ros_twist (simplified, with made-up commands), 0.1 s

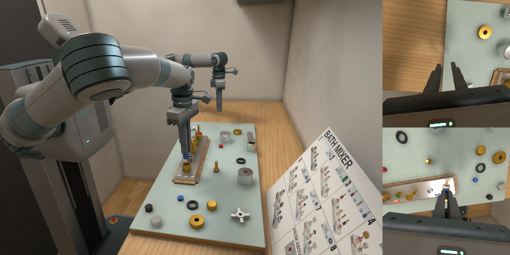R 497 -17 142, 0 0 -100, -26 -97 0, 7. L 544 494 113, 0 0 -100, 26 -97 0, 29. Base. Camera 713 -698 556, -25 87 -42, 97 25 -5

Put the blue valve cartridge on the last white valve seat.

right_twist: {linear: {x: -0.002, y: -0.001, z: -0.009}, angular: {x: 0.00, y: 0.00, z: 0.00}}
right_gripper: {position: 0.000}
left_twist: {linear: {x: 0.000, y: 0.000, z: 0.000}, angular: {x: 0.00, y: 0.00, z: 0.00}}
left_gripper: {position: 0.029}
cmd_vel: {linear: {x: 0.000, y: 0.000}, angular: {z: 0.00}}
